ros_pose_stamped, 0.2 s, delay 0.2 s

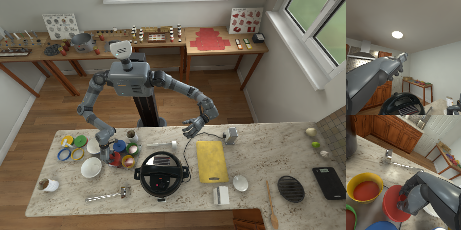R 597 -112 102, -8 14 -99, 98 -18 -11, 16, tips 17 28 123, 25 60 124, 6 62 125, -13 54 121. L 506 400 441, 31 -86 -41, -75 5 -66, 0, tips 67 -95 80, 27 -81 105, 6 -85 111, -16 -79 106. Base. Camera 899 373 1272, -51 -4 -86, -4 100 -1
right_pose: {position: {x: 0.5967, y: -0.1120, z: 0.1022}, orientation: {x: -0.767, y: -0.636, z: -0.012, w: 0.079}}
right_gripper: {position: 0.0160}
right_thumb: {thumb_x: 0.0166, thumb_y: 0.0282, thumb_z: 0.1235}
right_index: {index_x: 0.0246, index_y: 0.0597, index_z: 0.1244}
right_middle: {middle_x: 0.0056, middle_y: 0.0617, middle_z: 0.1250}
right_ring: {ring_x: -0.0132, ring_y: 0.0544, ring_z: 0.1210}
left_pose: {position: {x: 0.5058, y: 0.4002, z: 0.4411}, orientation: {x: 0.441, y: -0.715, z: 0.531, w: 0.109}}
left_gripper: {position: 0.0000}
left_thumb: {thumb_x: 0.0672, thumb_y: -0.0949, thumb_z: 0.0797}
left_index: {index_x: 0.0272, index_y: -0.0809, index_z: 0.1051}
left_middle: {middle_x: 0.0056, middle_y: -0.0848, middle_z: 0.1110}
left_ring: {ring_x: -0.0158, ring_y: -0.0790, ring_z: 0.1057}
base: {forward: 0.0000, left: 0.0000, turn_left: 0.000}

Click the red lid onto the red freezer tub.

right_pose: {position: {x: 0.5919, y: -0.1067, z: 0.0969}, orientation: {x: -0.769, y: -0.638, z: -0.008, w: 0.031}}
right_gripper: {position: 0.0012}
right_thumb: {thumb_x: 0.0185, thumb_y: 0.0479, thumb_z: 0.1168}
right_index: {index_x: 0.0236, index_y: 0.0497, index_z: 0.1206}
right_middle: {middle_x: 0.0056, middle_y: 0.0536, middle_z: 0.1220}
right_ring: {ring_x: -0.0137, ring_y: 0.0551, ring_z: 0.1211}
left_pose: {position: {x: 0.5057, y: 0.4001, z: 0.4411}, orientation: {x: 0.441, y: -0.715, z: 0.531, w: 0.109}}
left_index: {index_x: 0.0272, index_y: -0.0805, index_z: 0.1043}
left_middle: {middle_x: 0.0056, middle_y: -0.0847, middle_z: 0.1103}
left_ring: {ring_x: -0.0157, ring_y: -0.0784, ring_z: 0.1059}
